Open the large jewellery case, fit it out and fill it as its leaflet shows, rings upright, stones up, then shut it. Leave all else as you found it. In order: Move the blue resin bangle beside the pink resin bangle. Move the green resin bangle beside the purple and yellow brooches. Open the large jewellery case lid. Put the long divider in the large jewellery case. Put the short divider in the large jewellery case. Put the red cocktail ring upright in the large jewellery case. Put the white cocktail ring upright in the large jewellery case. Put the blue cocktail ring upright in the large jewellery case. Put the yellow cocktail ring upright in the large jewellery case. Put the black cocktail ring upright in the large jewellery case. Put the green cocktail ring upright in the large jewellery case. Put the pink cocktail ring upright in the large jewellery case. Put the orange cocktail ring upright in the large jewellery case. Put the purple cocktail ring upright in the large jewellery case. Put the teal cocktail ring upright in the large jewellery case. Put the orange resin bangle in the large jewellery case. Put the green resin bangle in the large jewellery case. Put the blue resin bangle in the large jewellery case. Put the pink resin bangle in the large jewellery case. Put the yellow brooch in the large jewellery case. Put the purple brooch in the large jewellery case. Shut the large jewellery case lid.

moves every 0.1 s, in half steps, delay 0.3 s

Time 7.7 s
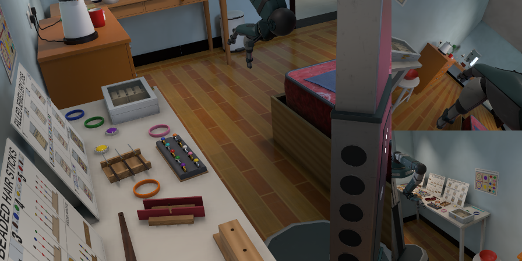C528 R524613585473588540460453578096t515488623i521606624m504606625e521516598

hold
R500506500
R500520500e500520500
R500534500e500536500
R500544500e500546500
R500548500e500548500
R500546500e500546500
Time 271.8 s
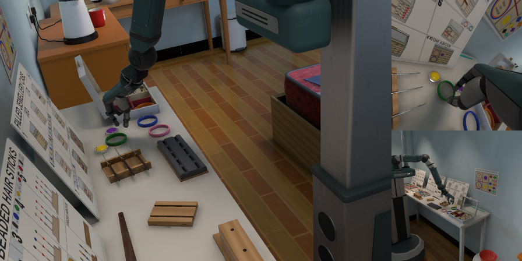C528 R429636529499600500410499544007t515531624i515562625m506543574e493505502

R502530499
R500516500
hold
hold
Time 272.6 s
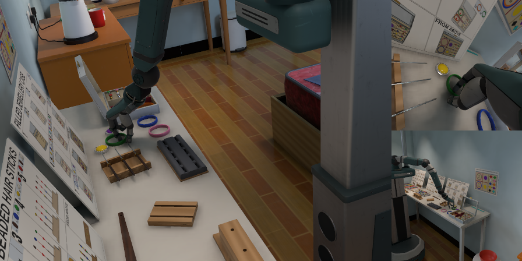C528 R428648529499600500410499544007t515531624i515562625m506543574e493518502

Rt500505500
Rt500505500i501492499
Rt500501499
Rt500505498i501492498m500500499
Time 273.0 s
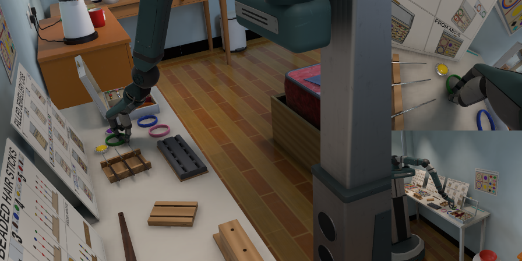C528 R428648529498600500410498544000t515538625i516557627m506543574e493518502

Rt501508496i502489496m500500497
Rt501509497
Rm500500497
R502500499m500500497
R502490499
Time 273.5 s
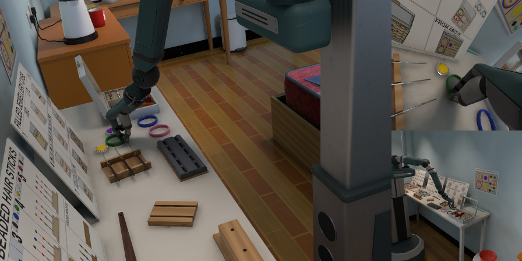C528 R428648529499600500410499544000t515539624i516553626m506543573e493518502

R500476500m500500497
R498456501
R500444500i501491497m500500497
R500448500
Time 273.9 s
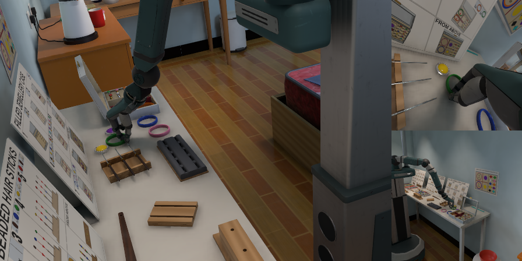C528 R428647529499600500410499544000t515539624i516553626m506543570e493517502

R501462502m500500497
R501478502
hold
Rm500501498
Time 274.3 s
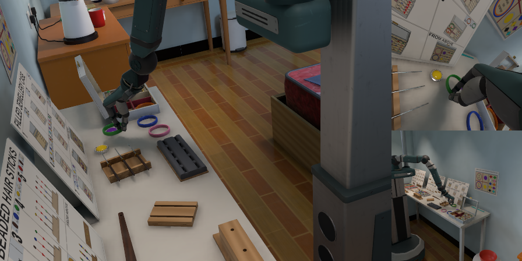C528 R428637529498600500410498544000t515539624i516554626m506544567e493507502

hold
R502500499499500498500
R510494504498500494500
R522488513496502491500
R535486516493506488500
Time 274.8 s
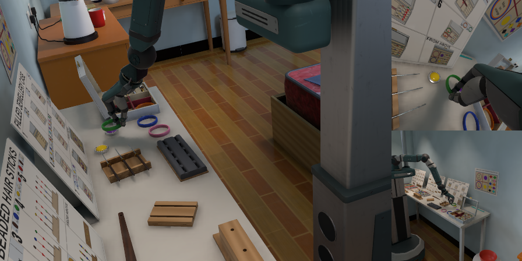C528 R428634529499600500410499544000t515539624i516554626m506544563e493504502

R542484518491506484500
R535486516492506486500
R524488512494504490500
R513494506
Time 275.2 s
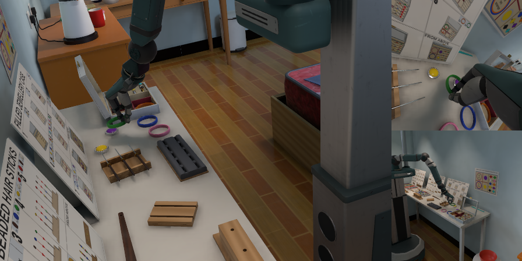C528 R433633531505600497411506546000t515539624i516554626m506545563e494500504

hold
hold
R501500502500500500500
hold
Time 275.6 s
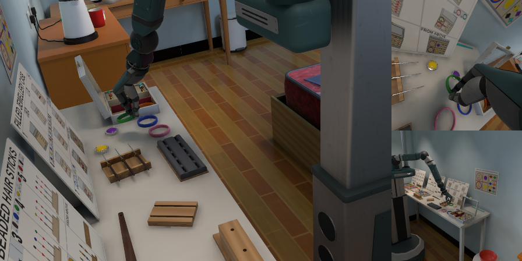C528 R439630533513599493413515548000t515539624i516554626m506545563e496497506

hold
hold
hold
R501500502
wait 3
B504500500
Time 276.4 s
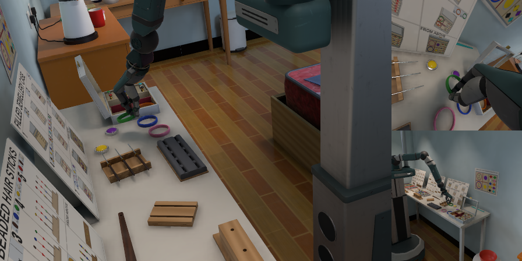C528 R439630534513599493413515548000t515539624i516554626m506545563e496497506

B515500500
B530500500
B544500500
B553500500
B556500501
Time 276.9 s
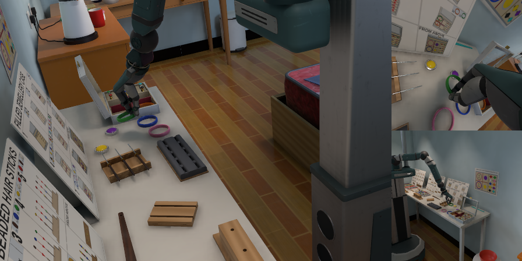C528 R438630535513599493413514548000t515539624i516554626m506545563e495497508

B554500501
B546500500
B534500500
Rt502509498 B518500500
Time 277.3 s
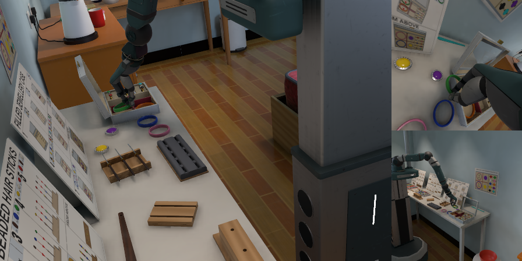C528 R431630557513599493413515548000t515539624i516554626m506545563e488497529

hold
hold
hold
hold
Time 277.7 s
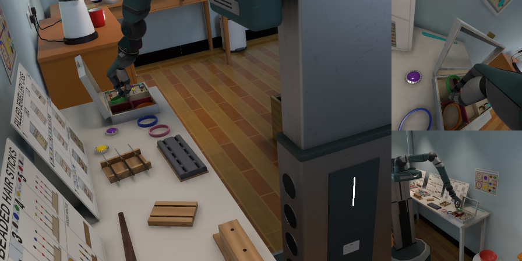C528 R426631571513599493413515548000t515539624i516554626m506545563e483497543

hold
hold
hold
R499520498
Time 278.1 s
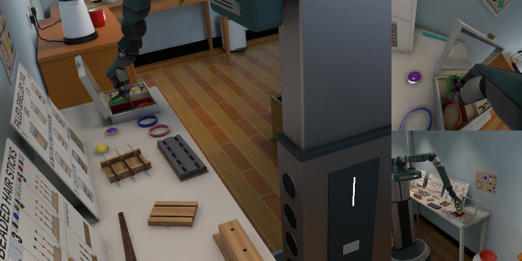C528 R426630570513599493413515548000t515540625i516554626m506545563e484497543

R499538498
R499542498
R498534501
R499528503
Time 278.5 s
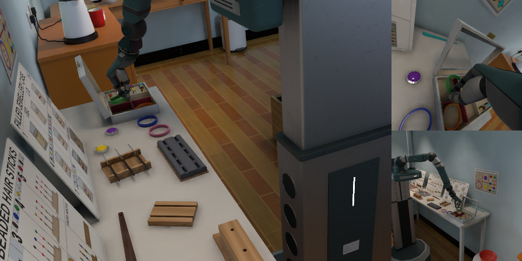C528 R426632570513599493413515548000t515540625i516554626m506545563e483498543

R499526503
R499524503
R498522501
R502514499
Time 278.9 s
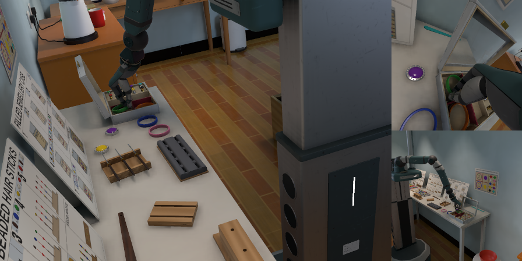C528 R426640570513599493413515548000t515540625i516554626m506545563e483506543

hold
hold
R499498503t501504499i501495499
Rt500499500i500499500
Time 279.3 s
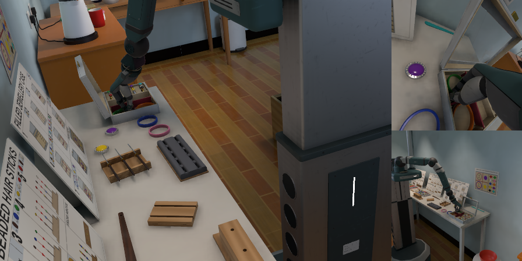C528 R426644571513599493413515548000t515540625i516554626m506545563e482510543

R498494501t500498500i500502500
R498486501t500496500i499504500
R500474500t500496500i499506500
R502464499i499508501
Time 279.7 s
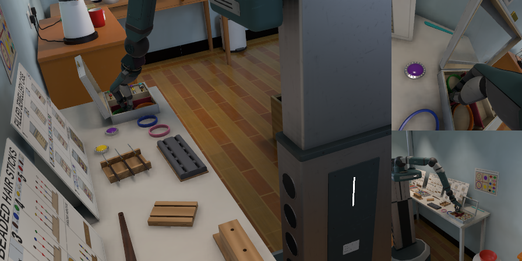C528 R426644571513599493413515548000t515538625i516555626m506545563e483510544

R504462499i499506500
R502466499t500500499i499504499m500499505
R500480500t500501499i500503499m500500506
Ri500501499m500500506
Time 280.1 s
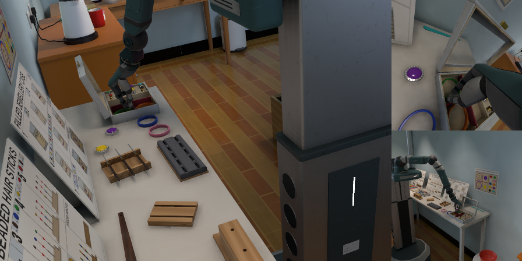C528 R426638571513599493413514548001t515534625i516556627m506545563e483505543

hold
Rm500500502
Rm500500502
Rm500500502
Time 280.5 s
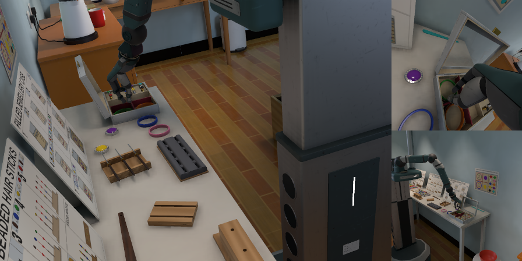C528 R426634571513599493413515548001t515535624i516558626m507544569e483501543

R510498494501500502500t500496500i500504499m500500502
R527498481502500506500m500500502
R547498466505498507500
R566498454506498510500m500500502
R576500448507498512500
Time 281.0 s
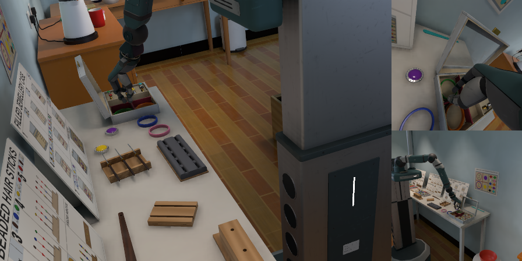C528 R427634570512599493413513548003t515533624i516559625m507544572e483500543

R576500448507498512500m500499501
R566502454504498509500
R547502466503498507500
R529502480
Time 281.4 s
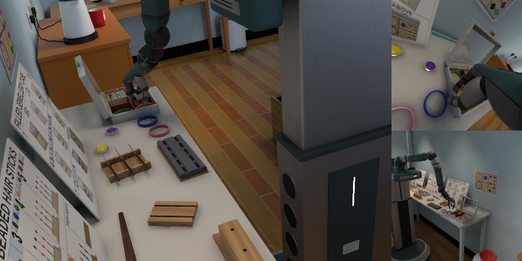C528 R441634560504600498412504547007t515531624i516562625m507544574e483495542

hold
R502500499500500500500
hold
hold
